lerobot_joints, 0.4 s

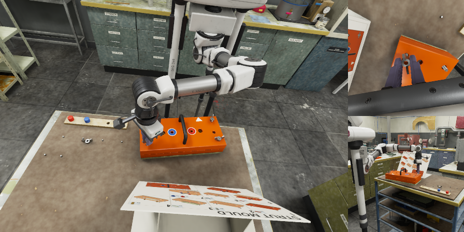R joints -22 110 89 91 70 90 -21, 728 -229 119, 0 -1 -100, -74 -67 0, 17. Torso joints 627. Base. Camera 1061 -173 649, -65 5 -76, -4 99 10
{"j1.pos": -22.3, "j2.pos": 109.5, "j3.pos": 89.2, "j4.pos": 91.0, "j5.pos": 70.4, "j6.pos": 90.1, "j7.pos": -21.0, "grip.pos": 15, "t1.pos": 627.0, "forward.pos": 0.0, "left.pos": 0.0, "turn_left.pos": 0.0}

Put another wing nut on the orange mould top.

{"j1.pos": -22.0, "j2.pos": 108.6, "j3.pos": 90.4, "j4.pos": 91.4, "j5.pos": 71.2, "j6.pos": 89.3, "j7.pos": -21.3, "grip.pos": 0, "t1.pos": 627.0, "forward.pos": 0.0, "left.pos": 0.1, "turn_left.pos": 0.0}
